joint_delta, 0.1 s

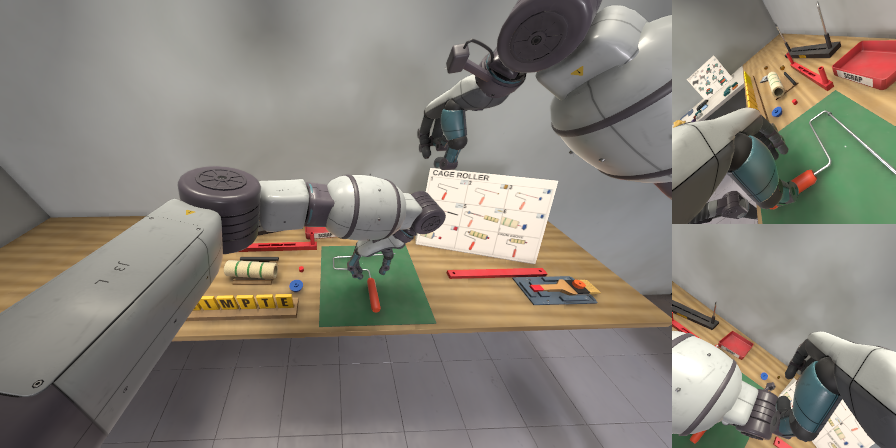R joints 100 60 -45 122 -110 100 -129, 637 -277 1253, 0 0 -100, 100 0 0, 19, tips 24 31 133, 26 85 135, 8 55 93. L joints 110 -5 -104 76 83 -109 163, 652 -180 897, -6 -4 -100, -12 -99 5, 50, tips 22 -23 153, 30 -93 155, 6 -93 154. Torso joints 474. Base. Camera 205 -12 1448, 78 -10 -62, -13 -99 0

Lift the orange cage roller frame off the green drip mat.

R498501500501500499501500t500501500i500500500m500500500 L450489524473439478517501t500500500i500500499m500500500 T501 B500500500
